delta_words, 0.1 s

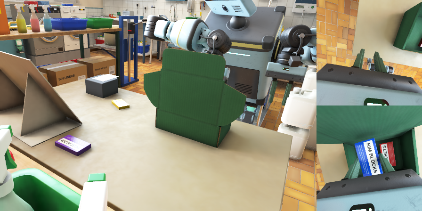R 176 293 741, -19 92 -35, -87 0 49, 55. L 417 271 719, -9 98 -15, -84 0 54, 28. Base. Camera 415, 2 39 92, 100 -5 0

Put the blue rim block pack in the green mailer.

R down 14 tipaway 0 close 2 L right 0 tipaway 0 B500500500
